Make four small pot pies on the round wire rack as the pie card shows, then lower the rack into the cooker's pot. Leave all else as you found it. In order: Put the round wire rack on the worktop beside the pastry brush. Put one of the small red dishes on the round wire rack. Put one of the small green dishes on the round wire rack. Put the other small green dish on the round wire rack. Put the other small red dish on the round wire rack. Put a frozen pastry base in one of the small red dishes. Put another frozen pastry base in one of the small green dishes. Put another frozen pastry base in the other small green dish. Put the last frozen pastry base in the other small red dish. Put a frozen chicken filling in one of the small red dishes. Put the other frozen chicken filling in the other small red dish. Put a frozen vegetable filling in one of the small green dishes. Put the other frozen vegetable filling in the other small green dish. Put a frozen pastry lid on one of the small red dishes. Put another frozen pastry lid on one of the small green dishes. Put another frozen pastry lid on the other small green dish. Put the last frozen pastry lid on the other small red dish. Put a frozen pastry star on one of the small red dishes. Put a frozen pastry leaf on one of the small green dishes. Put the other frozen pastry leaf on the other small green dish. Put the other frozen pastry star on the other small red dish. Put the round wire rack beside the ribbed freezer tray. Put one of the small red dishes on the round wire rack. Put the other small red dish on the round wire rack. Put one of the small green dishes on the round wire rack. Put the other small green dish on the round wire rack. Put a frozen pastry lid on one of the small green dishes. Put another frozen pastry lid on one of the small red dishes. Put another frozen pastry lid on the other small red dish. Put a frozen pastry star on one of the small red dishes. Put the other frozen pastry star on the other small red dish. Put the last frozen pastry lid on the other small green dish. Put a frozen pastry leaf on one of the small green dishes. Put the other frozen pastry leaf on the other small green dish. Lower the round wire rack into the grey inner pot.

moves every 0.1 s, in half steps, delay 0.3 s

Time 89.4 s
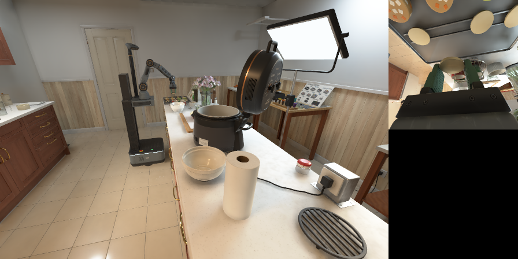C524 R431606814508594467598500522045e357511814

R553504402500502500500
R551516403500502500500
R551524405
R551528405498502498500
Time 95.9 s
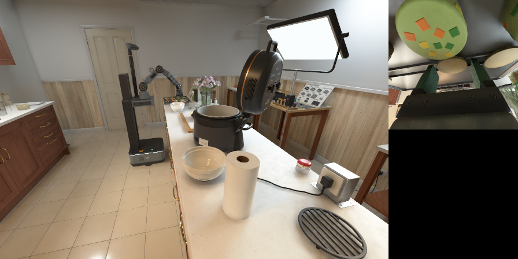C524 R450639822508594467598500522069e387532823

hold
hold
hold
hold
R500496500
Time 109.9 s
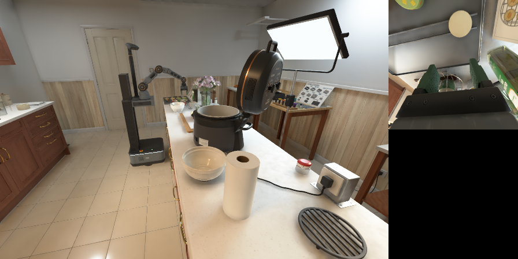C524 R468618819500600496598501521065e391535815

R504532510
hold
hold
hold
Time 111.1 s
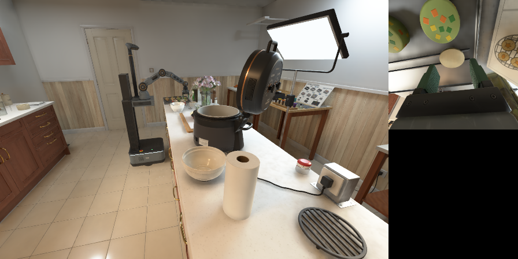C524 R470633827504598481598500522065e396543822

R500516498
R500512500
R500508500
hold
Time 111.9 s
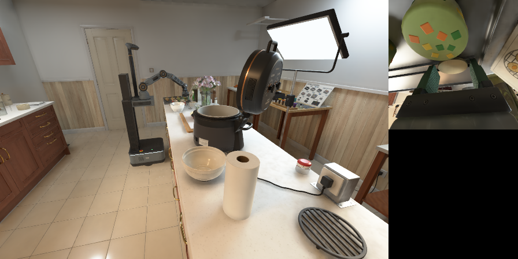C524 R470639827507594467598500522065e397547826

hold
hold
hold
hold
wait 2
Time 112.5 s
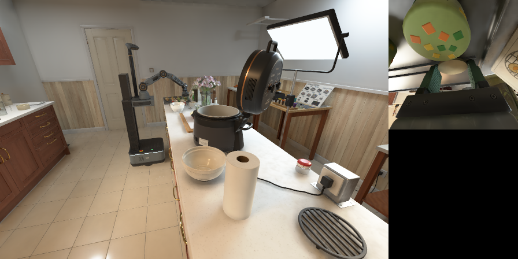C524 R470639827507594467597500522054e397547826

R500490500
R500470498
R493448485
R482434464500502500500
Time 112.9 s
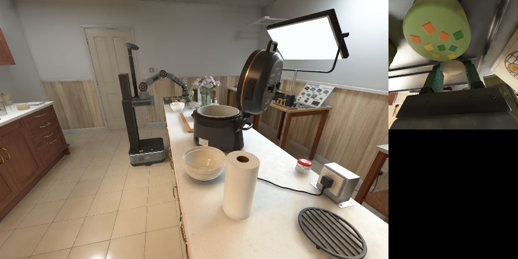C524 R470639827507594467598500522046e397546826

R472432442
R464434427500502500500
R458442418500502500500
R456448414500504500500
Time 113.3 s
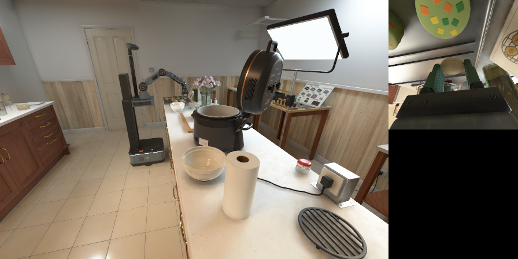C524 R468628822507594467598500521045e391537821

R455452410
R455454408498502500500
R455458408498502500500
R455464408
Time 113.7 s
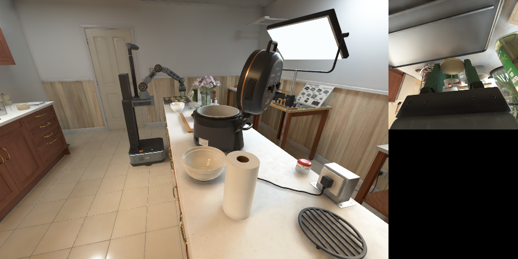C524 R459616805507594467598499520045e381525813

R454472406500504502500
R452480404
R455498408
R458524418498502500500
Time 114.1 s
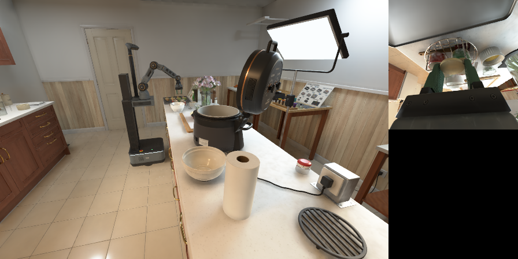C524 R449607785507594467598499519045e371517805

R470546440
R485552468
R496542488
R500520500
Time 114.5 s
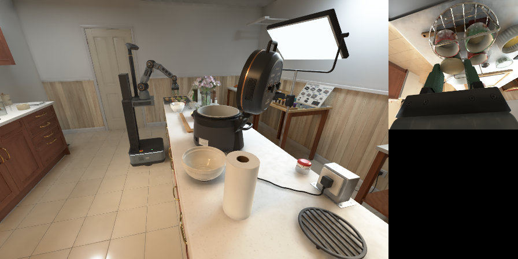C524 R440609767506594467599500517045e368516799

hold
hold
hold
R502508498
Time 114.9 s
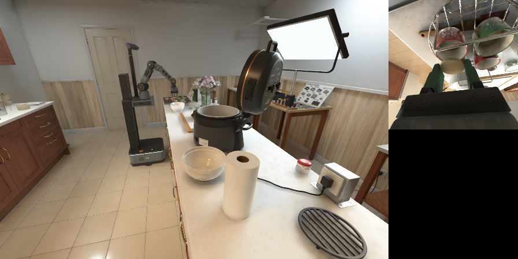C524 R439616765505594466599500516045e370517798

R502516498
R502524498500502500500
R502526500
R500522500
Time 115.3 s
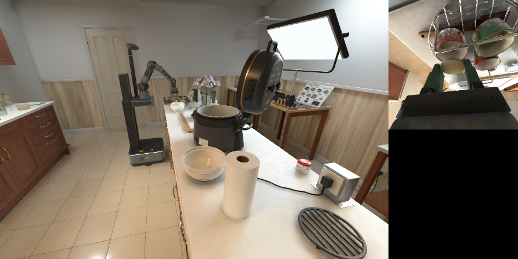C524 R439618765506594466599500517045e371518798

R500514500500500500515
R500508500
hold
hold
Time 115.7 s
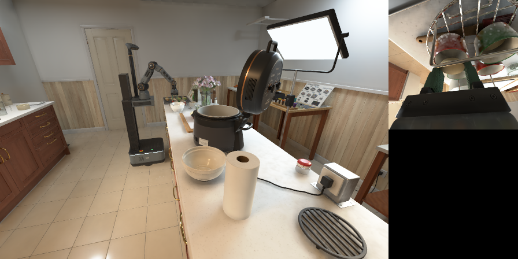C524 R439622765505594466599500516045e374520797

hold
hold
R500496500
R500476500
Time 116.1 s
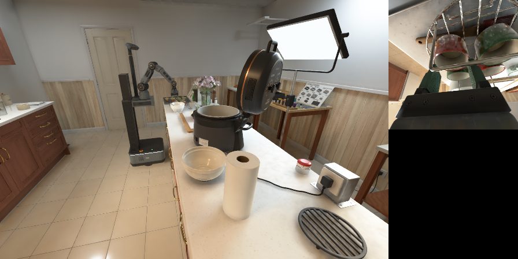C524 R439623765505594466599500516060e374520797

R498452502
R495432517502500500500
R492428538506500501503
R487450567510502500500
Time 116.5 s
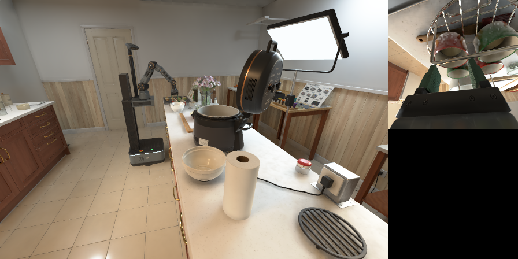C524 R439618765505594466599500516060e371518798

R482482590512502502500
R480510601514502502500
R480524601514504502500
R480532601515504504500
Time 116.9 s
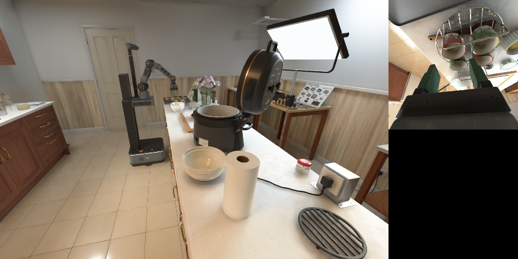C524 R436607777505596472599500515063e363513803

R480536601515502504500
R480536601514502502500
R478536601514504502500
R478536601514504502500
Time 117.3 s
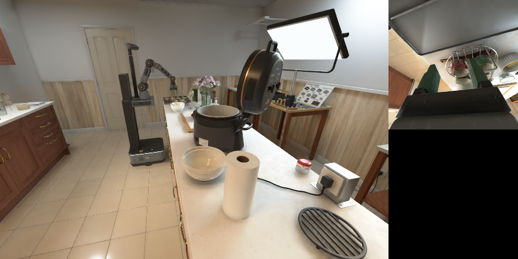C524 R432613799503598481599500513063e363513808

R480534601516502501500
R479534597516502501500
R480532592514504502500
R486526577511504502500
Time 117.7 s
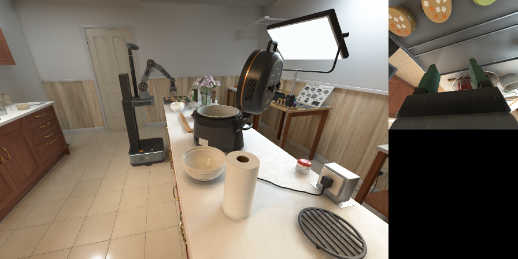C524 R428620820501600491599500511063e364514814

R489520557509502503500
R495512531506500501500
hold
R500502502
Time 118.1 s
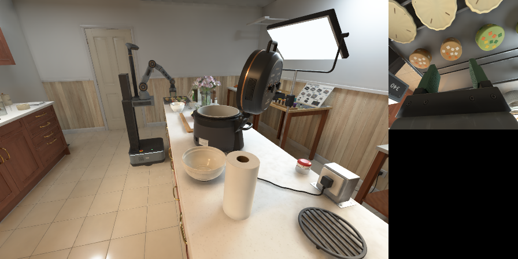C524 R424625836500600499600500509063e366516819

hold
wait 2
R500514500
R500530502
R503536504
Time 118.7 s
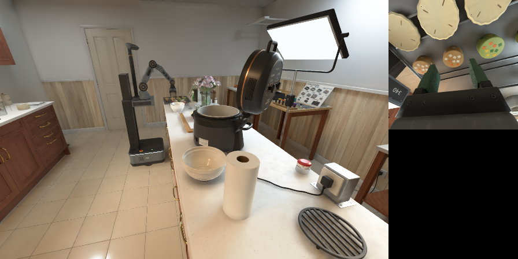C524 R424626837500600500600500509063e367516819

R502534502
R500526500
R500518500
R500508500
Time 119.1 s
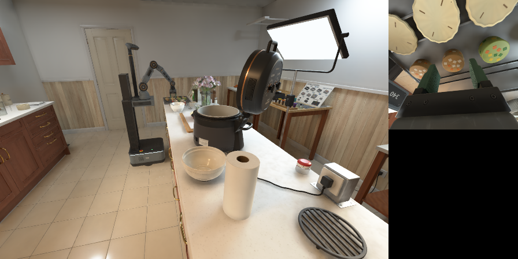C524 R425632838500600500600500509063e371519821

hold
hold
R500500500500500500482
hold
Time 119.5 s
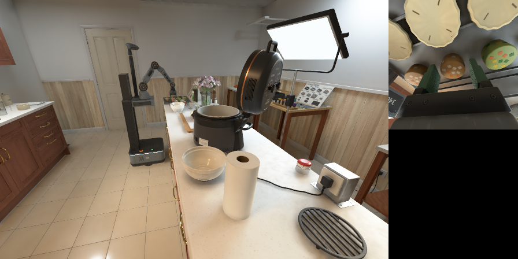C524 R424635838500600500600500509063e373520821

hold
hold
hold
hold
R500496500
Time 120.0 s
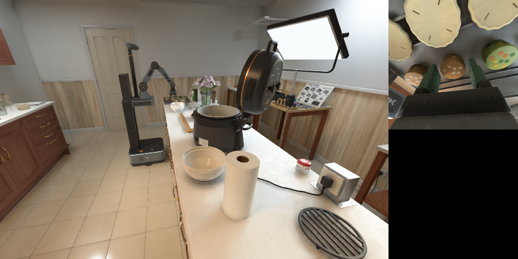C524 R424635838500600500600500509052e373520821

R500480500
R502460498
R504436489
R509422478
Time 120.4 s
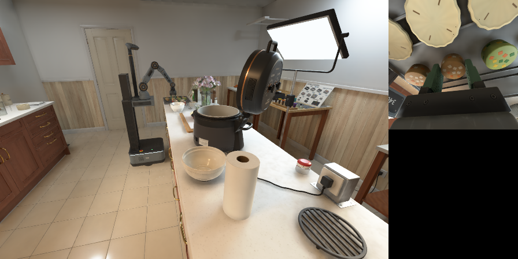C524 R424634838500600500600500509048e372519821

R518420461
R527426441
R537438425
R539452417
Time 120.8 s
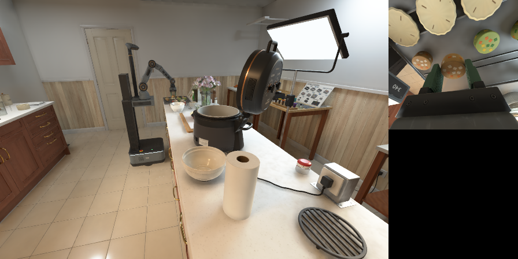C524 R426619833500600500600500509048e364514817

R541466412
R542474410
R544482408
R546486407
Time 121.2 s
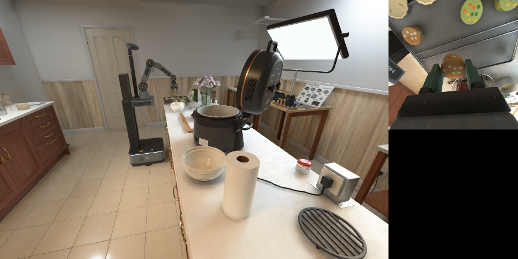C524 R434608816500600501600500509048e362513810

R545492406
R545494406
R545496406
R545498406500502498500
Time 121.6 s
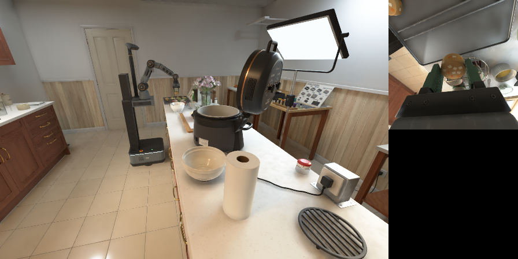C524 R444605796500600500600500509048e369516804

R544504408
R544508408
R546512407498500500500
R544520410
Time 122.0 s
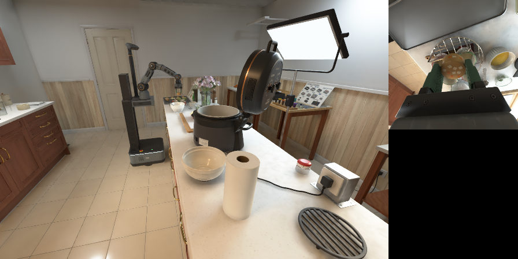C524 R453604776500600501600500508048e377522796

R540532419
R534544432
R523550456
R511546478
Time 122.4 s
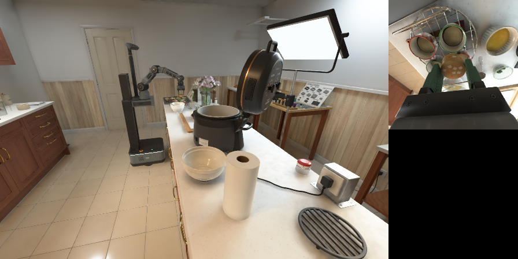C524 R462609757499600500600501508048e386534787

R503528495
R502510500
hold
hold
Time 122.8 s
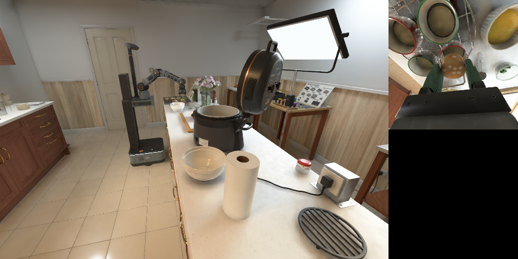C524 R465617751500600500600500508048e391541783

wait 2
R500506500
R500514500500502500500
R500524500
R500526502
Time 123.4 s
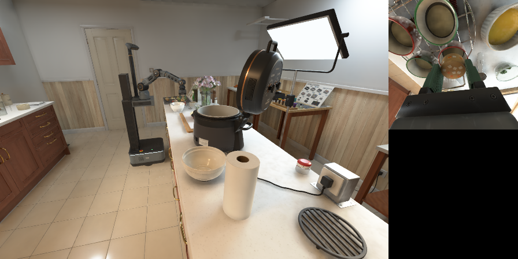C524 R465618751500600500600500508048e391541783

R500522502
R500516500500500500510
R500508500500500500509
hold
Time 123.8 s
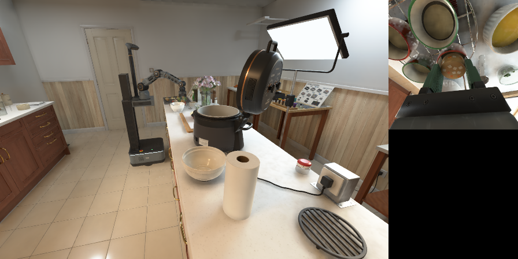C524 R465623751500600500600500507048e392543782

hold
hold
hold
R500496500
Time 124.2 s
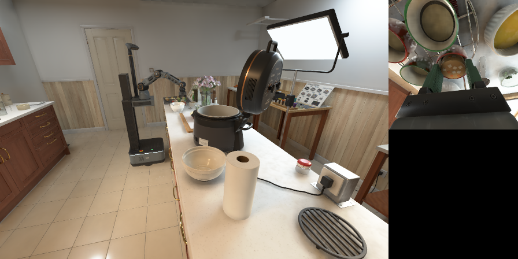C524 R465624751500600500600500507058e392543782

R496474503
R491452509
R475442532
R457446558500500500506
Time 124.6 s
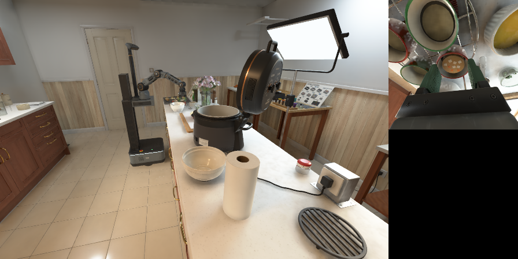C524 R465622751500600500600500507057e392542783

R443458574
R436472581
R433484586
R431492588
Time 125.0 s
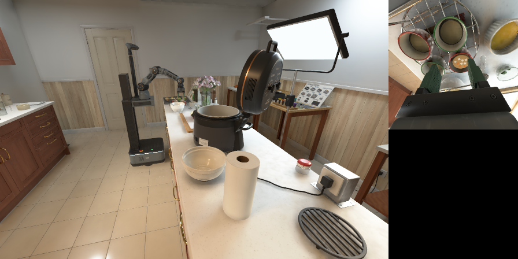C524 R457611762500600500600500507057e383529789

R431496588
R433500588500498502500
R433502588
R431504588
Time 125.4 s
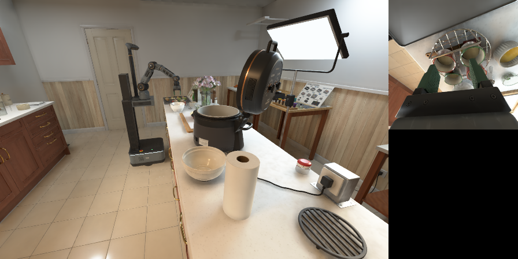C524 R443609780501600500600499507063e370518798

R431506588502500500500
R433510588
R433512588
R433516588
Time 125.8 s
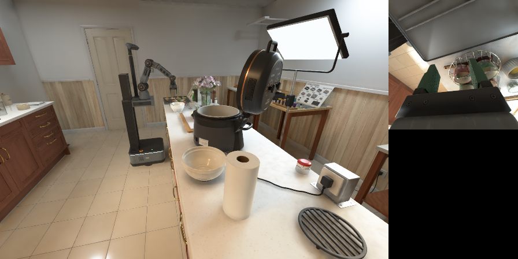C524 R429609799501600499600500508063e359511805

R433522586
R435528586
R440538579500498502500
R448548569
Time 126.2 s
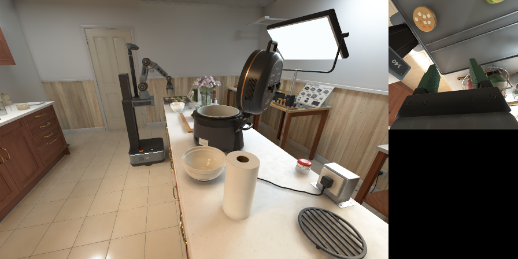C524 R415613817501600500600499508063e349508810

R463554548
R478552528
R492532511
R499512504502500500500
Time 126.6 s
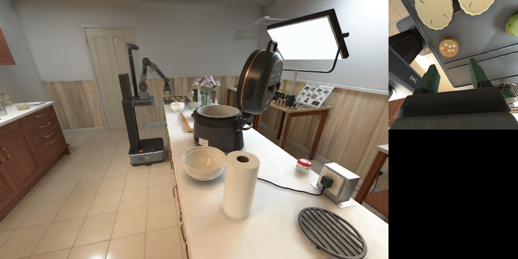C524 R404622831500600499600500509063e350509814

hold
hold
R502514502
R505528503
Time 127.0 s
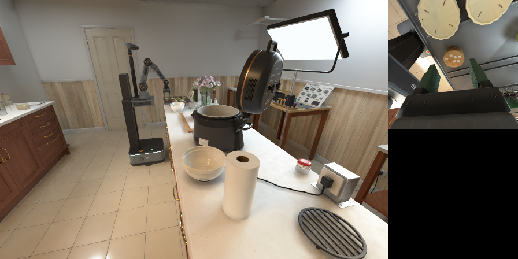C524 R403626833500600500600500509063e353510816

R503536504
R502534502
R500526500
R500518500
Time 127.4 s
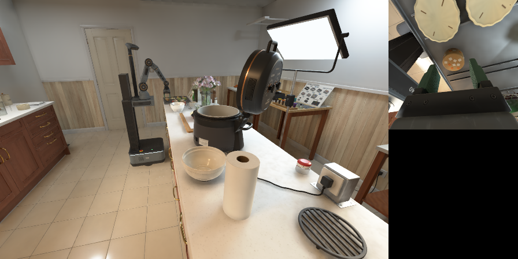C524 R403631833500600500600500509063e357511817

R500508500
hold
hold
R500500500500500500482
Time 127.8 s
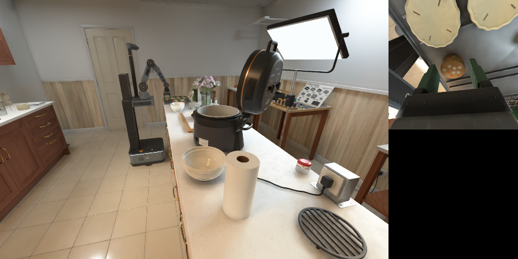C524 R403635833500600500600500509063e361513819

hold
hold
hold
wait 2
R500490498
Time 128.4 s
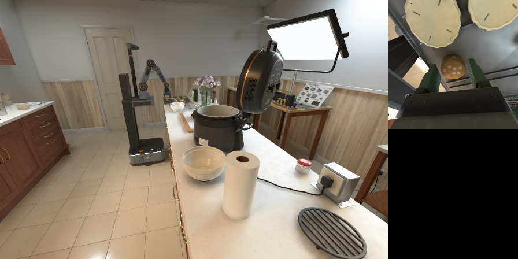C524 R403635833500600500600500509051e361513819

R502470498
R506450487
R516436471
R527434451
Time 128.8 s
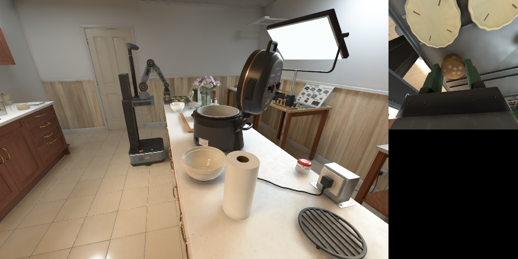C524 R403634833500600500600500509048e358512818

R537442431
R543452418
R547462413
R546466411
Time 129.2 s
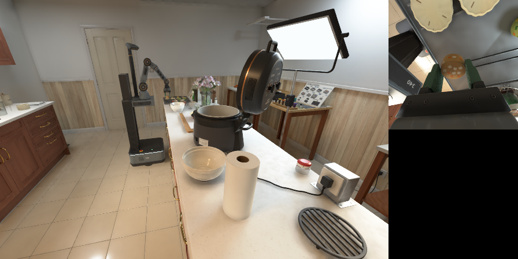C524 R407621826500600501600500509048e350509812

R548468409
R548470409498502500500
R550470409
R550472411
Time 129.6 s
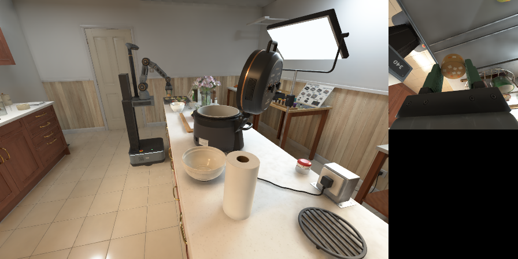C524 R417612807500600501600500509048e351509807

R550472409
R548480409
R548492409
R544518420
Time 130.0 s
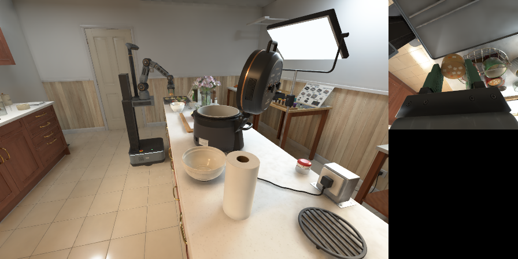C524 R427606788500600500600500508048e358511802

R534548438
R522564462
R512562484
R503544495
